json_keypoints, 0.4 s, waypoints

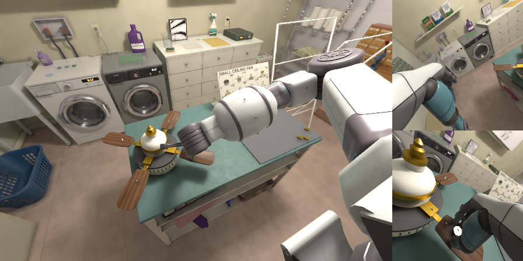R 529 -187 123, -1 -2 -100, 90 -44 0, 31, tips 22 32 153, 34 83 154, 9 84 155. L 455 478 558, 0 0 -100, -100 0 0, 119, tips 21 14 152, 30 -130 154, 6 -130 154. Base. Head -25 46. Camera 151 -34 684, 63 -29 -72, -42 -91 0
{"right": {"points": [529.6, -184.7, 242.7, 506.1, -175.5, 122.7, 551.4, -197.8, 122.7], "thumb": [21.5, 32.3, 153.1], "index": [34.0, 83.0, 154.3], "middle": [8.9, 83.5, 154.5]}, "left": {"points": [454.2, 477.7, 677.5, 385.1, 477.6, 557.3, 524.1, 477.5, 557.7], "thumb": [21.4, 13.5, 151.9], "index": [29.9, -129.6, 153.6], "middle": [5.8, -130.1, 154.5]}, "base": [0.0, 0.0, 0.000], "head": [-0.437, 0.804]}

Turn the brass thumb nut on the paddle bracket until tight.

{"right": {"points": [528.0, -188.8, 243.2, 505.4, -198.7, 123.2, 551.2, -180.1, 123.2], "thumb": [21.6, 32.7, 153.4], "index": [34.0, 83.1, 154.3], "middle": [8.9, 83.2, 154.7]}, "left": {"points": [454.0, 476.9, 677.9, 384.8, 477.0, 557.7, 523.8, 476.9, 558.1]}, "head": [-0.436, 0.804]}
